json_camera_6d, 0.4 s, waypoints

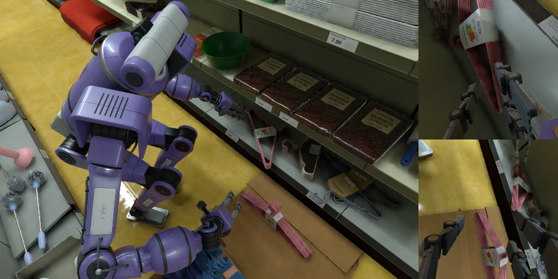R 64 262 1164, 26 -20 94, 80 -51 -33, 80. L 184 -145 1605, 82 37 43, -57 61 55, 34. Camera 1340, -11 -66 -74
{"right": {"position": [0.064, 0.262, 1.164], "rotation": [-0.545, -0.838, -0.027, 0.797, -0.507, -0.329], "gripper": 0.080}, "left": {"position": [0.184, -0.145, 1.605], "rotation": [0.058, 0.700, -0.712, -0.571, 0.608, 0.552], "gripper": 0.034}}

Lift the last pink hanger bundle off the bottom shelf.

{"right": {"position": [0.064, 0.262, 1.164], "rotation": [-0.545, -0.838, -0.027, 0.797, -0.507, -0.329], "gripper": 0.080}, "left": {"position": [0.219, -0.117, 1.643], "rotation": [0.074, 0.717, -0.693, -0.579, 0.597, 0.556], "gripper": 0.034}}
